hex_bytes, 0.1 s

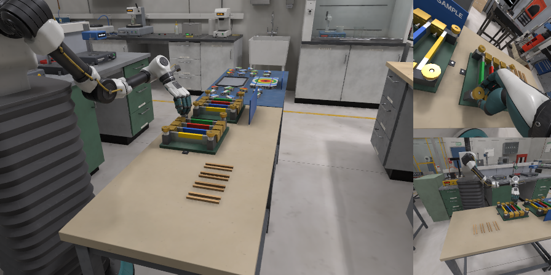R -115 450 1230, 0 100 -1, 83 0 -56, 17, tips 10 32 123, 20 67 125, 4 61 123, -13 61 121, -27 64 109. Base. Camera 1381, -1 43 90, 100 1 0

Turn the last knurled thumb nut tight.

8067FF802800800800F8D7B278D82680186081A800800800800800800800800800800800800
